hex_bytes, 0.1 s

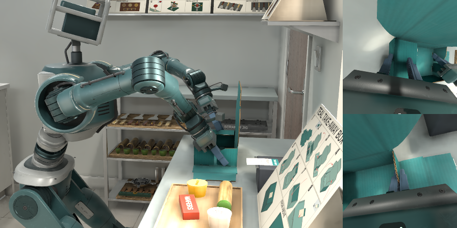R 175 457 1393, 61 79 -7, -10 -1 -99, 3. L 180 397 1610, 42 83 -38, -27 -28 -92, 38. Base. Camera 476, 0 21 98, 100 0 0

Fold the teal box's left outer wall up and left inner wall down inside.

800800800800800800FFE7C77FF84992987480CA82800800800
